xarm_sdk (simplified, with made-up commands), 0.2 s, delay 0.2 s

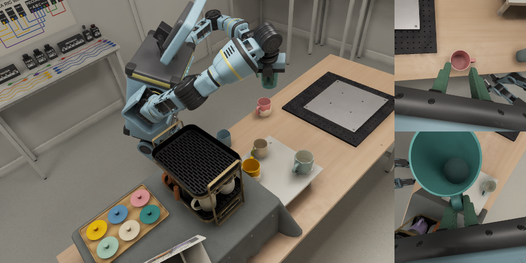R 561 -233 574, 0 24 -97, 100 0 0, 12. L 496 271 260, 30 -40 -86, -80 -60 0, 34. Base. Camera 605 -1140 1237, -27 67 -69, 96 22 -16
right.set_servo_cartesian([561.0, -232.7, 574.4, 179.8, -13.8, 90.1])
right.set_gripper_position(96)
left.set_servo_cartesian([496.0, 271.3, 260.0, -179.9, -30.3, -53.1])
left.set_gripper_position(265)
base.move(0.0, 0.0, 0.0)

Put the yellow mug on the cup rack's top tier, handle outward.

right.set_servo_cartesian([561.0, -234.2, 574.0, 179.8, -14.0, 90.2])
right.set_gripper_position(3)
left.set_servo_cartesian([496.0, 269.8, 260.6, -179.8, -30.2, -53.1])
base.move(-1.2, -44.7, -7.0)
